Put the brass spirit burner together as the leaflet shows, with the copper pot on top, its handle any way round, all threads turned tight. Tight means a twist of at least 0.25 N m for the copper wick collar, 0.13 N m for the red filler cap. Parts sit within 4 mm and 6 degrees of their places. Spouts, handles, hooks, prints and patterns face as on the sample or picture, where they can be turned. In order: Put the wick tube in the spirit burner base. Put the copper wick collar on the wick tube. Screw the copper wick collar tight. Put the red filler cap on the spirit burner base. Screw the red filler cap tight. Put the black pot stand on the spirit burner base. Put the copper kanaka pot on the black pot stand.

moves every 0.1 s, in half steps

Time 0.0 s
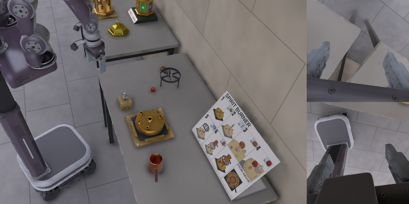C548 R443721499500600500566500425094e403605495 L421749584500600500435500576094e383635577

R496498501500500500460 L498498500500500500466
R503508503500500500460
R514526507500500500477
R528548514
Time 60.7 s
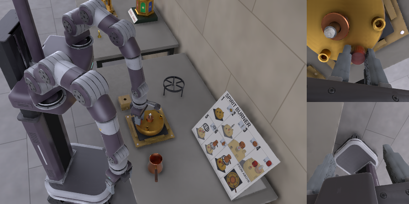C548 R476773378500600500434500425086e458649393 L495785469500600500457500410026e475663486

L498498502500500500508
hold
hold
L498500502500484500500
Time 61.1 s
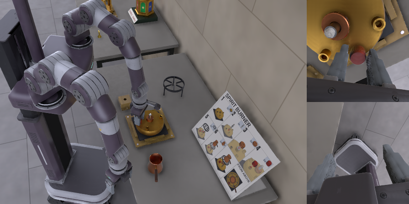C548 R476773378500600500434500425086e458649393 L495785469500600500458500409034e475663486

L497502503500442500500
L497502503500404500500
L497500503500388500500
L498500502500386500500
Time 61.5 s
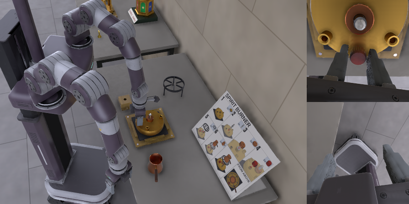C548 R476773378500600500434500425086e458649393 L494785470500600500525500403034e475663486

L498498502500388500500
L498498502500388500500
L498498502500386500500
L498498502500386500500
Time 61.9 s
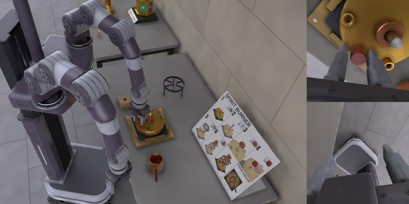C548 R476773378500600500434500425086e458649393 L494785470500600500588500453034e475663486

L498498502500388500500
L498498500500388500500
L498498500500386500500
L498498502500386500500
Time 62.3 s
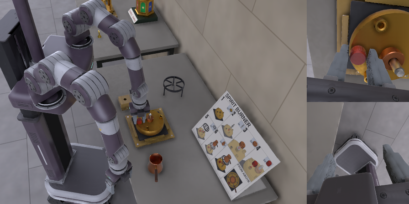C548 R476773378500600500434500425086e458649393 L494785469500600500594500533034e475663486

L498498502500388500500
L498498502500388500500
L498498502500386500500
L498498502500386500500
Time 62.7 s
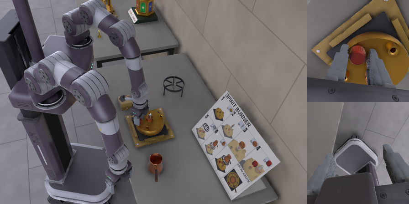C548 R476773378500600500434500425086e458649393 L494785470500600500539500592034e475663486

L498498502500388500500
L498498500500388500500
L498500500500386500500
L498500502500386500500
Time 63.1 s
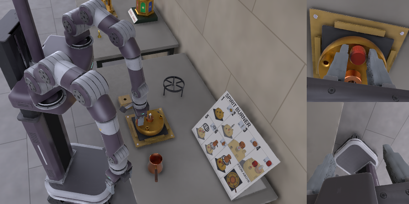C548 R476773378500600500434500425086e458649393 L494785469500600500459499591034e475663486

L498498502500388498500
L498498502500388498500
L498498502500386500500
L498498502500388500500
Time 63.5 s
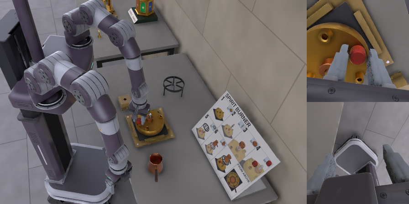C548 R476773378500600500434500425086e458649393 L494785469500600500405500531034e475663486

L498498502500388498500
L498498500500386498500
L498498500500386500500
L498498502500404500500
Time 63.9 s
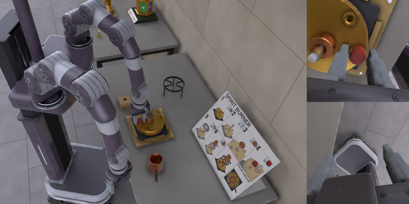C548 R476773378500600500434500425086e458649393 L494785469500600500412500452034e474663486

L498498502500448500500
L498498502500484500500
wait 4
L498498502
hold
hold
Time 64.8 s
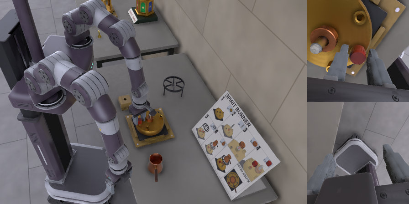C548 R476773378500600500434500425086e458649393 L494785470500600500420500440034e474663486

L498498502500500498487
hold
hold
hold
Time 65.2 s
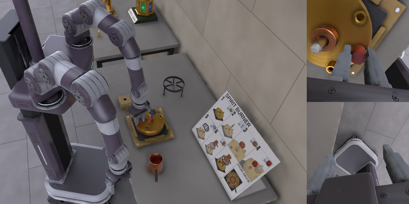C548 R476773378500600500434500425086e458649393 L494785470500600500420500440026e474663486

L498498502500516500500
L498498502500558500500
L498498502500596500500
L498498502500612500500
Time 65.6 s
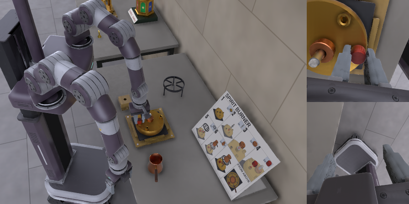C548 R476773378500600500434500425086e458649393 L494785470500600500403500474026e474663486

L498498502500612500500
L498498502500612500500
L498498502500612500500
L498498502500614502500
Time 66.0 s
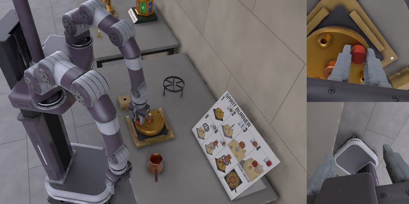C548 R476773378500600500434500425086e458649393 L494785470500600500421500562026e474663486

L498498502500614502500
L498498502500614500500
L498498502500600500500
L497498503500574500500
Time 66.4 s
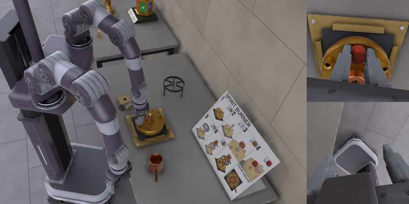C548 R476773378500600500434500425086e458649393 L494785470500600500486500599026e475663486

L498498502500548500500
L498498502500538500500
L498498502500538500500
L498498502500538500500
